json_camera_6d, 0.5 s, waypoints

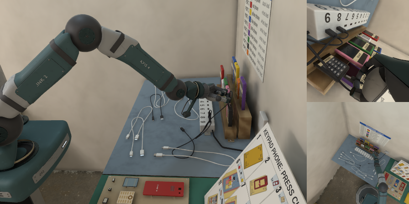R 298 -13 934, 94 30 -13, 25 -41 88, 0, tips 18 35 106, 19 56 109, 6 45 63. Base. Camera 606, -11 -88 -46
{"arm": {"position": [0.298, -0.013, 0.934], "rotation": [-0.214, 0.860, 0.464, 0.253, -0.410, 0.876], "gripper": 0.000, "thumb": [0.018, 0.035, 0.106], "index": [0.019, 0.056, 0.109], "middle": [0.006, 0.045, 0.063]}, "base": [0.000, 0.000, 0.000]}

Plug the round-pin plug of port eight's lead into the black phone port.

{"arm": {"position": [0.299, -0.007, 0.937], "rotation": [-0.214, 0.860, 0.464, 0.253, -0.410, 0.876], "gripper": 0.001, "thumb": [0.020, 0.054, 0.095], "index": [0.023, 0.038, 0.096], "middle": [0.006, 0.045, 0.063]}, "base": [0.000, 0.000, -0.001]}
